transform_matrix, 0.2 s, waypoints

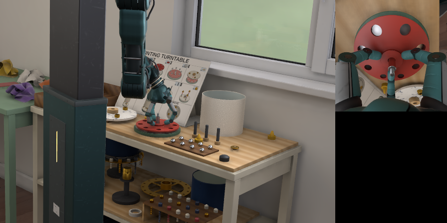R 378 253 827, 0 0 -100, -77 64 0, 50, tips 0 -33 140, 30 17 140, -29 16 138. Base. Camera -869 -1530 1449, 57 78 -25, 82 -57 6
matrix: -0.641 -0.768 -0.001 0.378 -0.768 0.641 -0.002 0.253 0.002 -0.001 -1.000 0.827; gripper: 0.050; thumb: 0.000 -0.033 0.140; index: 0.030 0.017 0.140; middle: -0.029 0.016 0.138
base: 0.000 0.000 0.000

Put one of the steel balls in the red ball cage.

matrix: -0.650 -0.760 0.004 0.378 -0.760 0.650 -0.002 0.252 -0.001 -0.004 -1.000 0.836; gripper: 0.055; thumb: 0.000 -0.034 0.141; index: 0.031 0.018 0.142; middle: -0.032 0.018 0.142
base: 0.000 0.000 0.001
